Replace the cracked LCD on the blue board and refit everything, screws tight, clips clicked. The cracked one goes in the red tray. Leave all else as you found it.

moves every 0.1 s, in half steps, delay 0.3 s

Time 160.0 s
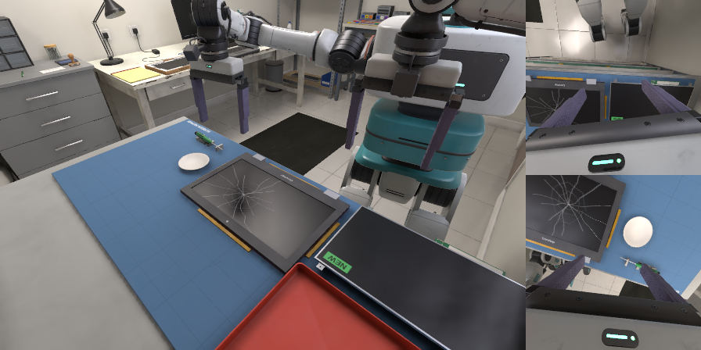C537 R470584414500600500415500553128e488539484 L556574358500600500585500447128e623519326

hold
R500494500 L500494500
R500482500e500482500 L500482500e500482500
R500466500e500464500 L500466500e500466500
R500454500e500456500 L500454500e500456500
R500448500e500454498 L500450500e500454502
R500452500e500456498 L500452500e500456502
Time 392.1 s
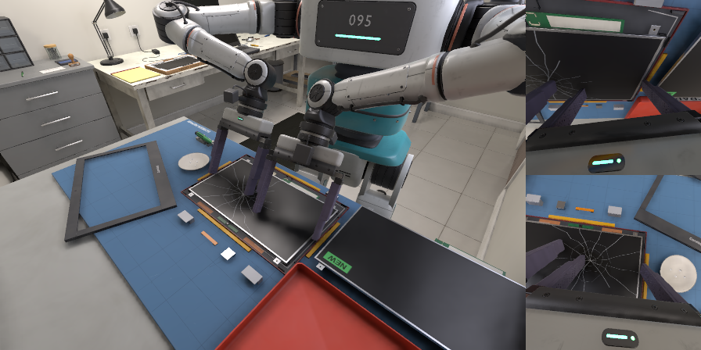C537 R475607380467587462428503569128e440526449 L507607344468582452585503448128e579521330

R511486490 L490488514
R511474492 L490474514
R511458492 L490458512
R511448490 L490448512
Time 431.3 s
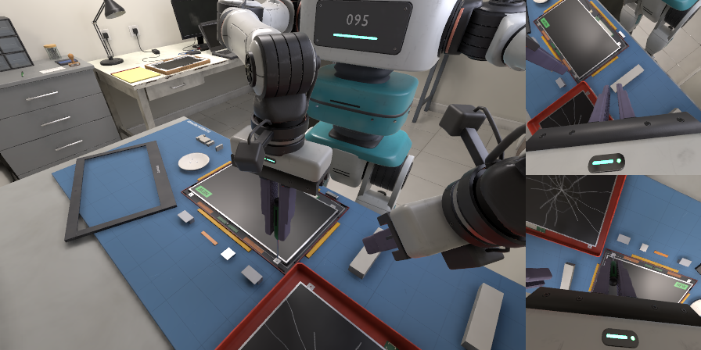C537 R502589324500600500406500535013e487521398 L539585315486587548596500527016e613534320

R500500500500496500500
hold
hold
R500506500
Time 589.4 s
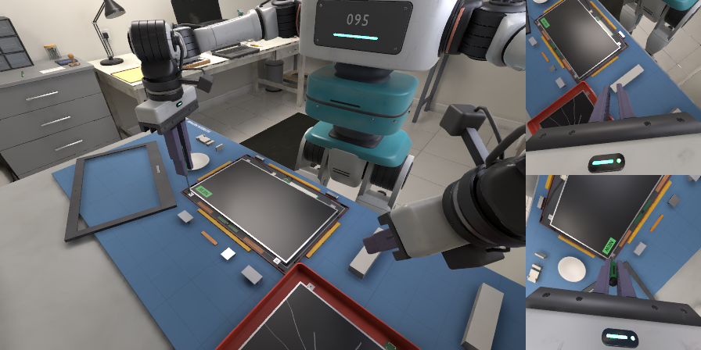C537 R452591372499600500447500415013e444541445 L539585315486587548596500527016e613534320

R500504500500524498500
hold
hold
R500498500
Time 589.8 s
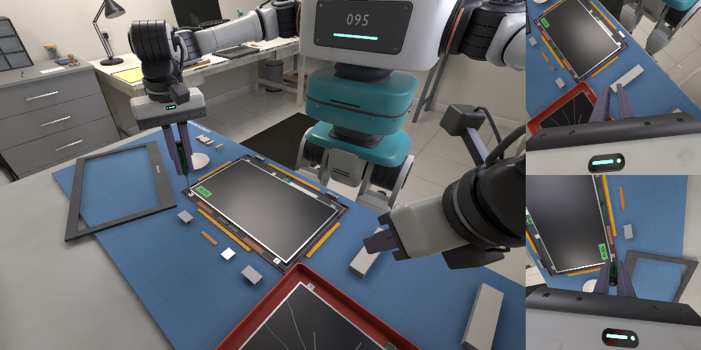C537 R452591372499600500409499459013e444542445 L539585315486587548596500527016e613534320

R500492500500494500500
R500490500500454500500
R500496500500412500500e496482501
R500500500500394500500e493468505
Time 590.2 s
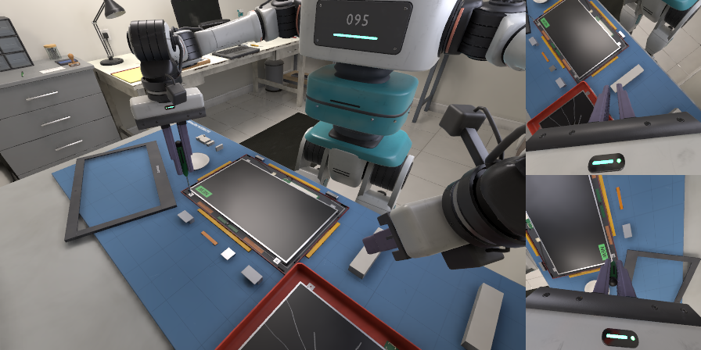C537 R452590372500600500409500458013e444541445 L539585315486587548596500527016e613534320

R500500500500392500500
R502498502500390500500
R500500502500390500500
R500500500500390500500
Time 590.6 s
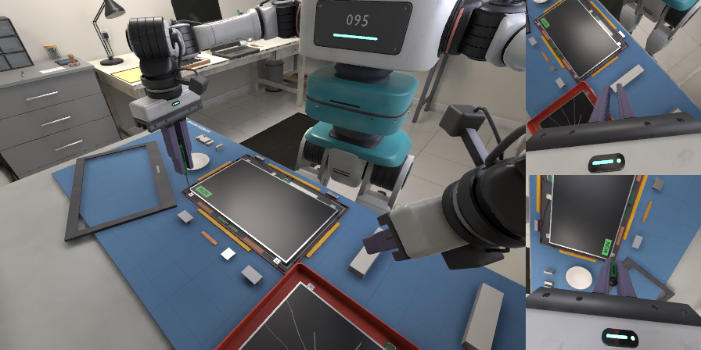C537 R452590372500600500460500408013e443537445 L539585315486587548596500527016e613534320

R500500500500390500500
R500500500500388500500
R498500502500388500500
R498500502500390500500
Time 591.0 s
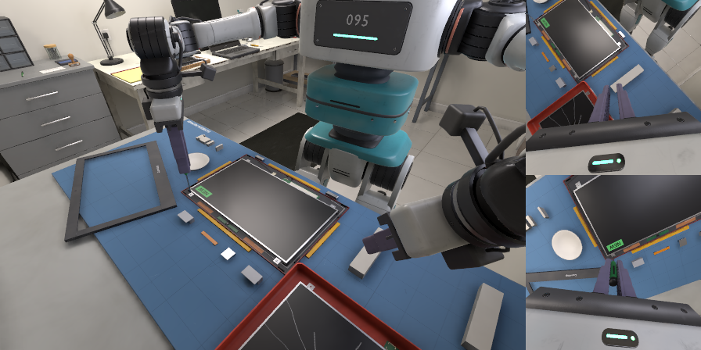C537 R452590373500600500541500409013e443536446 L539585315486587548596500527016e613534320

R500500502500390500500
R500500500500390500500
R498500500500390500500
R498500500500390500500
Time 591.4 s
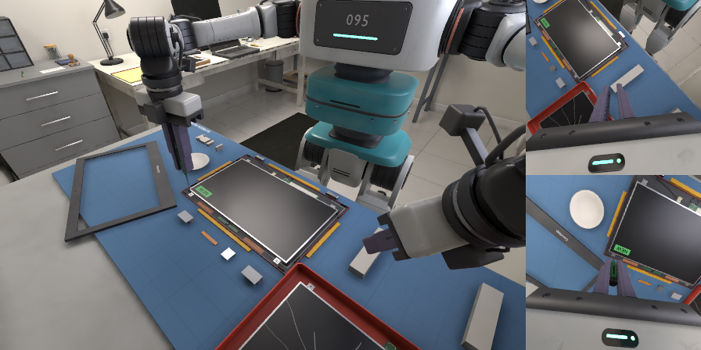C537 R452590373500600500595500469013e442535446 L539585315486587548596500527016e613534320

R498498498502390500500
R500498498502390500500
R500500498500388500500
R500502500500388500500
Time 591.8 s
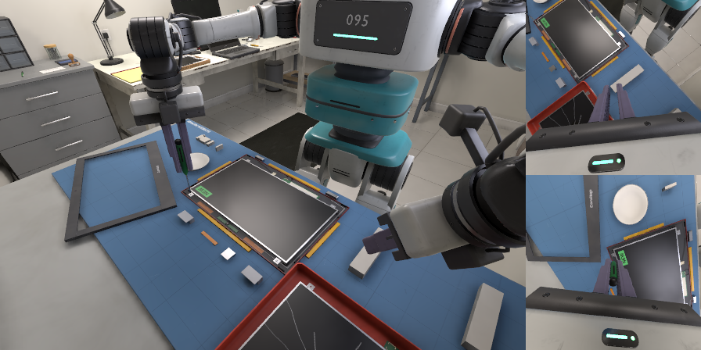C537 R451590373500600500587500549013e442534446 L539585315486587548596500527016e613534320

R500500500500390500500
R500500498502390500500
R500500498502390500500
R500500500500390500500
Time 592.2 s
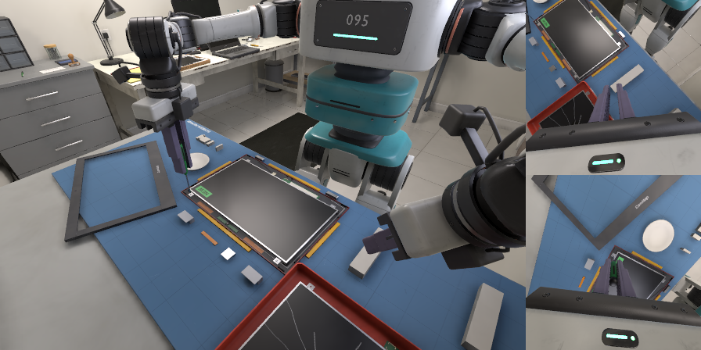C537 R452590373500600500522500598013e442533447 L539585315486587548596500527016e613534320

R500500500500390500500
R500500500500388500500
R502500498502388500500
R502500500502390500500
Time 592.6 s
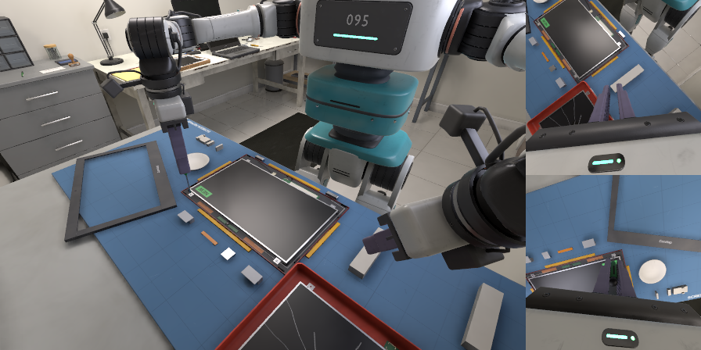C537 R451590373500600500434500575013e442533446 L539585315486587548596500527016e613534320

R500498500500398500500
R500498500500436500500
R500500500500476500500
hold
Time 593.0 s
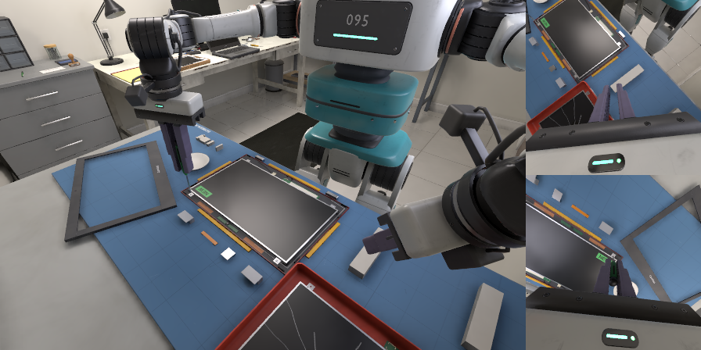C537 R452590372500600500401500514013e442532446 L539585314486587548596500527016e613534320

hold
R500506500
R500512500500508500500
R498510500500546500500
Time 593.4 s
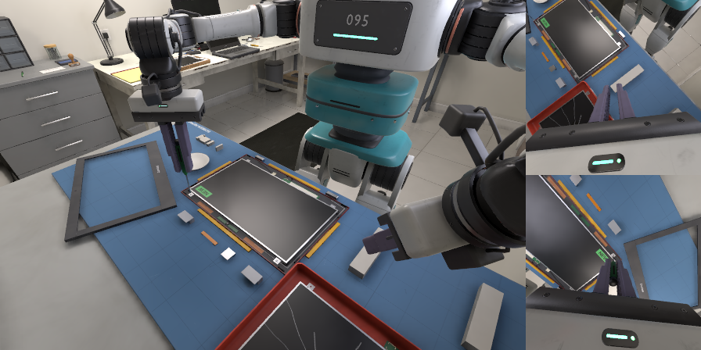C537 R452590372500600500400500504013e442532446 L539585315486587548596500527016e613534320

R498504500500586500500
R498504500500604500500
R498504500500608500500
R500504500500610500500e500498500
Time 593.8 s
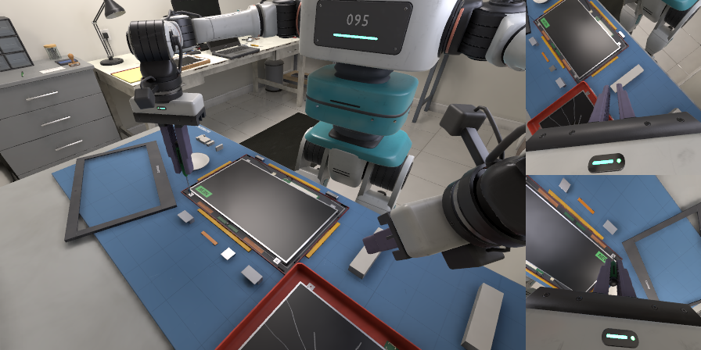C537 R452591372500600500407500536013e442533446 L539585315486587548596500527016e613534320

R500504502500610500500
R500504502500608500500
R498504502500608500500
R498504502500610500500
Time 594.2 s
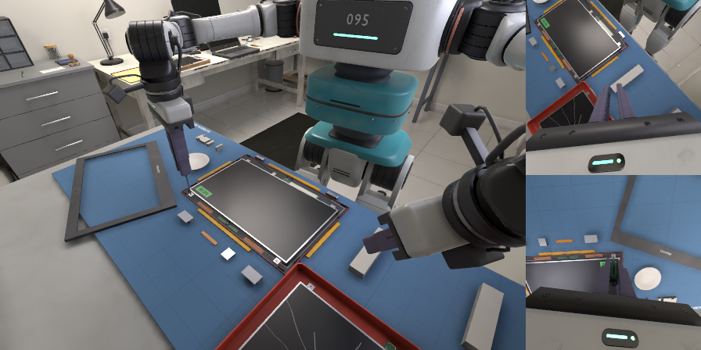C537 R451591372500600500461499592013e442533446 L539585315486587548596500527016e613534320

R500504502500610500500
R500504502500610500500
R500504502500610500500
R500504502500608500500
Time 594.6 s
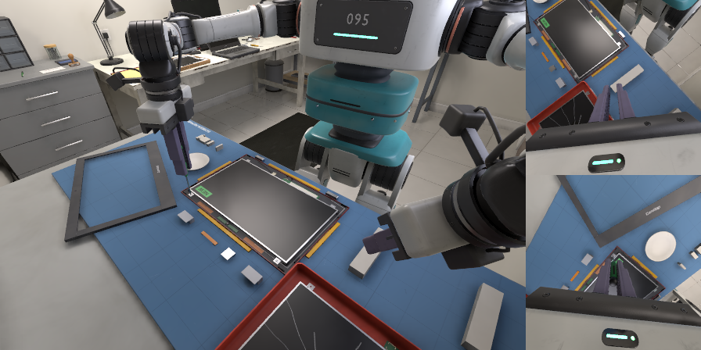C537 R451591373500600500540500592013e442534446 L539585315486587548596500527016e613534320

R500504502500608500500
R502504502500610500500
R502504500500602500500
R500504500502564500500
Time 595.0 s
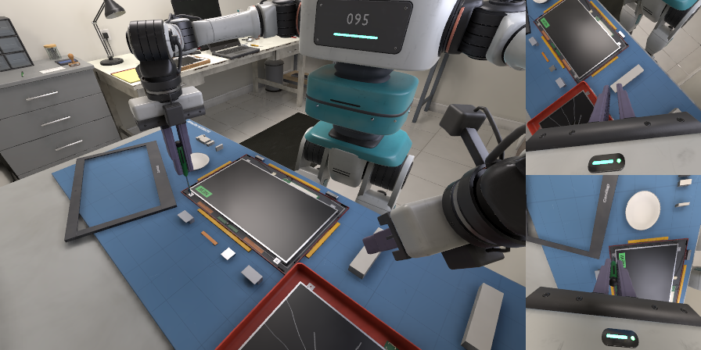C537 R452591373500600500597500525013e442535447 L539585315486587548596500527016e613534320

R500504500502524500500
hold
hold
R500508502
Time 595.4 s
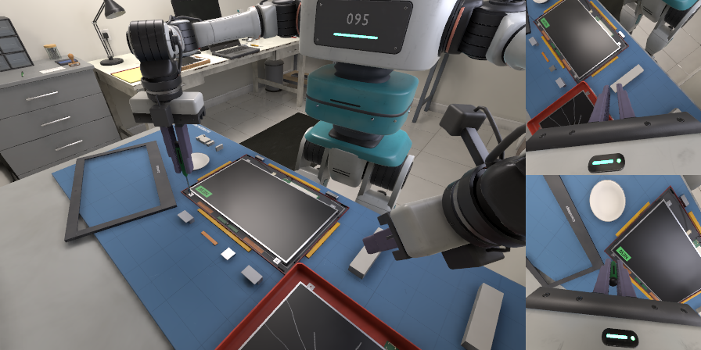C537 R452591373500600500599500487013e442536446 L539585315486587548596500527016e613534320

R500512502500506500500
R500514502500538500500
R500514502500570500500
R500514500500586500500
R500514500502590500500
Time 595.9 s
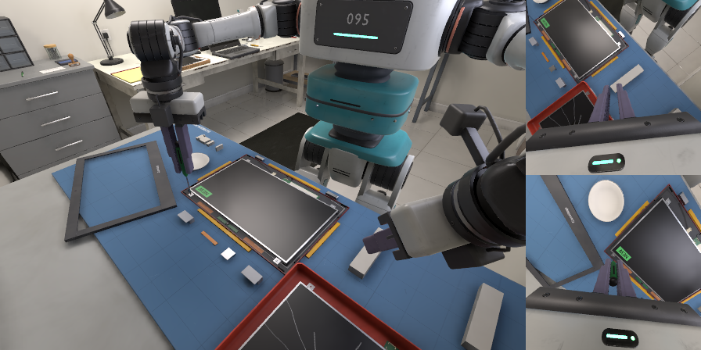C537 R452591373500600500598500482013e442536446 L540585315486587548596500527016e613534320

R500514500502590498500
R500514500500588500500
R500514502500590500500e499502504
R500514500500590500500
